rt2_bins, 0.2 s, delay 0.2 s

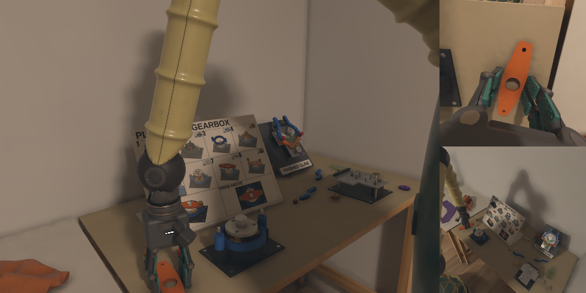R 592 14 20, 1 0 -100, 53 85 1, 49. Base. Camera 198 386 431, 56 -79 -26, -82 -57 -3

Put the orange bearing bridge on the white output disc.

0 128 128 127 128 128 128 179 128 128 128
